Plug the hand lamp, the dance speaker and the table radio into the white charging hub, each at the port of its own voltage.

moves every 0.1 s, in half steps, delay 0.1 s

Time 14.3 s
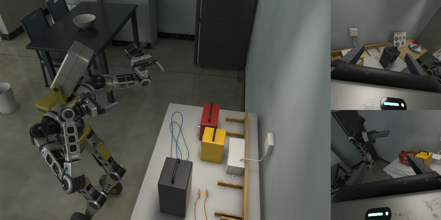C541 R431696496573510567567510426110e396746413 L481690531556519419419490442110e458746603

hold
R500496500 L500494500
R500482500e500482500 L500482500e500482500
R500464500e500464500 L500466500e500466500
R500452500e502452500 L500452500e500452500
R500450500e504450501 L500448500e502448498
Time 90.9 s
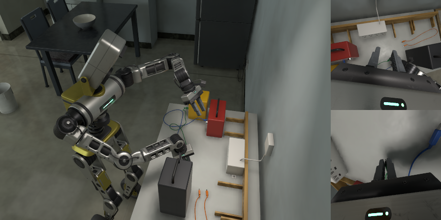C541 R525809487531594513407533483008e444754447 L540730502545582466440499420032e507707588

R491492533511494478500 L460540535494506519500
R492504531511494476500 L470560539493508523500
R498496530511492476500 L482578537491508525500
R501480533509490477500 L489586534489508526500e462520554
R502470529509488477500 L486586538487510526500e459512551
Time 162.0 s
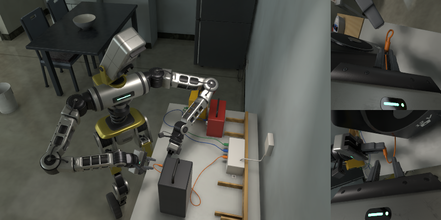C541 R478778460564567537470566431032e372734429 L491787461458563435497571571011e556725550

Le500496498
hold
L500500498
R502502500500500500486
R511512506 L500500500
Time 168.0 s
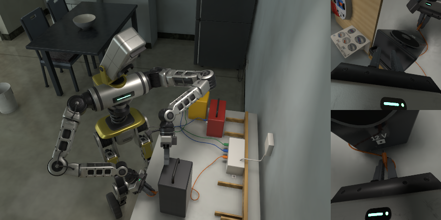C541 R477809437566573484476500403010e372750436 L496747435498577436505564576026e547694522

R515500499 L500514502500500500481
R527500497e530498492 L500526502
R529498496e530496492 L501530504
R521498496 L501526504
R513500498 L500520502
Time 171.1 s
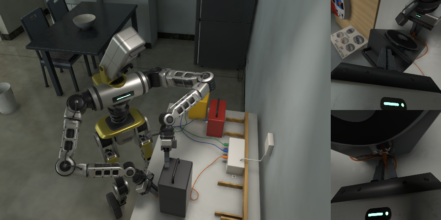C541 R485809435564575484476500403010e381750435 L496754436498575434506566575003e547698522

R500500498499500496500
hold
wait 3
R501498496
hold
hold
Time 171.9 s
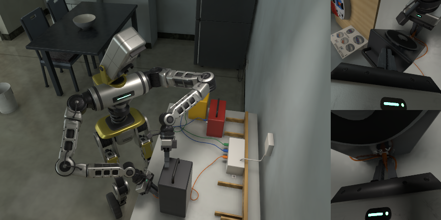C541 R485809435565574483476499403010e381750435 L496754436498576434505566575003e547698521

R499500496
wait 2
L501502496500500500500
hold
R496500497500500500500
hold
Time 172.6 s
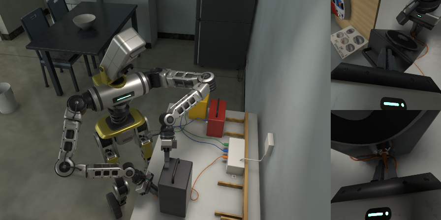C541 R485809435566574484477500403010e380750435 L496754436498576435505566575004e547698522

L500500500
hold
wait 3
R498500498500500500513 L500500500500500500517
hold
hold
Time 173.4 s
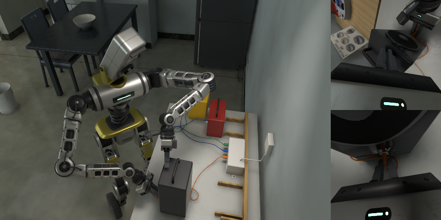C541 R486809435566574485477500403023e380750435 L496752435498575433505567574019e547697522

hold
L499516504
L500524502506500499500
R498498500 L500522500
R496494499 L500514500
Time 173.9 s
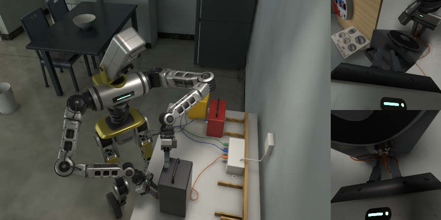C541 R485809435566574484477500403023e380750435 L496752435498574433505567574019e547697522

R492484500 L500502500
R487476502 L500490502
R483466505 L500476502
R478460506 L500464500
R479460504500502500500 L502462502502494502500
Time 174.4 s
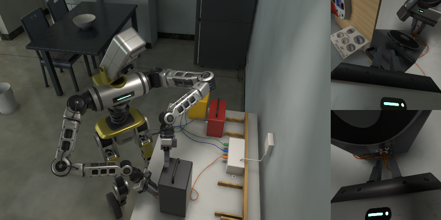C541 R483805435566574484477500403023e377747434 L496751435498576435505565576021e547696522

R480464498502506502500 L505462507502486509500
R481466492501510504500 L506464511501476515500
R482464490501512504500 L509468514500470518500
R478458485501512504500e486474491 L511474517502468519500
R475454481501514504500e484470491 L512476521502468519500
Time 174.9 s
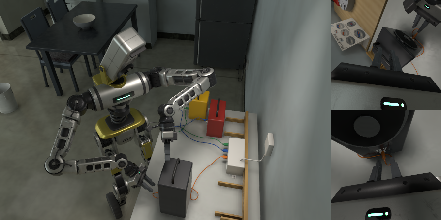C541 R477794435563575481471500404023e372743433 L497740437501577436487564576021e547692524

R474452478501516504500e486470491 L514480523500468518500
R473450474501516504500 L517486526500468520500e507492524
R473448472501514504500 L519490528500468520500
R473450474503514505500 L518494530500470518500
R473450474503516505500 L518498530500470518500
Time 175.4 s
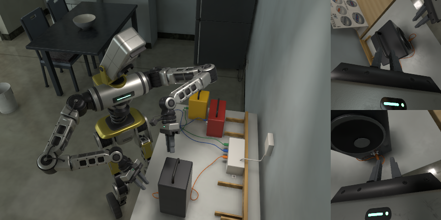C541 R470780428557578473458500409023e367735430 L501735444506578437454558568021e549690530

R472448476502516502500 L519500528500468520500
R472446476500514502500 L519504528500468520500
R472446478502514502500 L518506530500468518500
R474446478502514502500 L520504531500468518500
R475444481502514502500 L521504529498468518500
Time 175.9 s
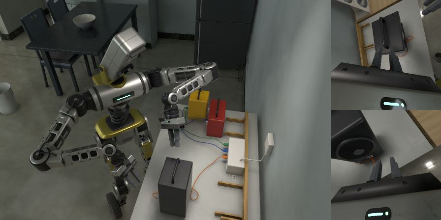C541 R463767423551579468447500415023e363727430 L506735451509579439429548552021e552692537

R475444485502514502500 L521506527498468518500
R475444485500514502500 L521504527498468520500
R475444485500512502500 L523502527498468520500e504500531
R475444485502512500500 L525502526498468518500e504502529
R475446485502512500500 L526500524498468518500e506508530
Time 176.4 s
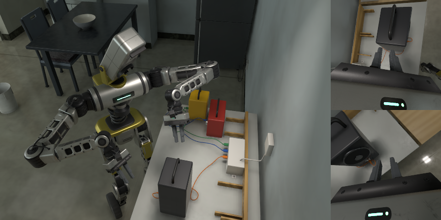C541 R455751418545581462435500424023e360721430 L512736460513580442408532524021e554694545

R477452485500510500500 L526498522496468518500
R480458486500510500500 L528496522496468518500
R480460486502508500500 L528494522496468518500
R482466486502508500500 L529492520496468518500
R484470487500506500500 L529490516496468518500
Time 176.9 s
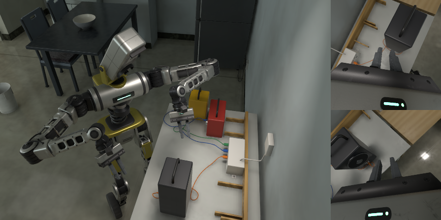C541 R449739414542581459429501430023e358715430 L519736465516581443402518497021e555696553

R486476487500504500500e493484503 L530488514496468518500
R490480490 L530488514496470518500
R493486493500502500500 L522490511498478512500
L509496506499490506500
hold
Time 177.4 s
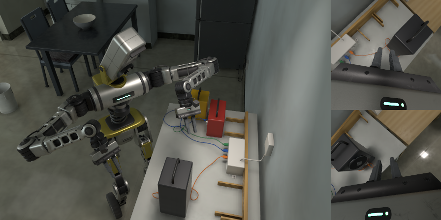C541 R446731411540581457426501433023e356712431 L527733470519582446405500467021e556698559

L500500500
hold
hold
hold
R500502502 L500500498
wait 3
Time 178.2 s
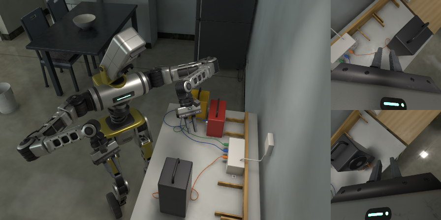C541 R446732411540581457426501433023e356712431 L527733470519582446406500466021e556698559

R500500500500500500527 L498500500500500500530
hold
L500500500
hold
hold
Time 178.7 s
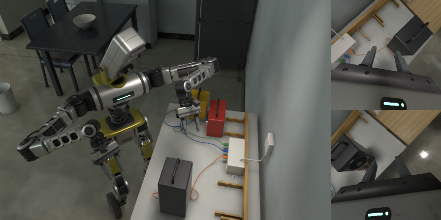C541 R446732411540581457426501433050e356712431 L527733470519582446406500466051e556698559

hold
hold
hold
hold
hold
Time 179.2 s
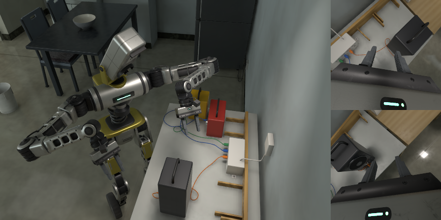C541 R446732411540581457426501433050e356712431 L527733470519582446406500466051e556698559

done
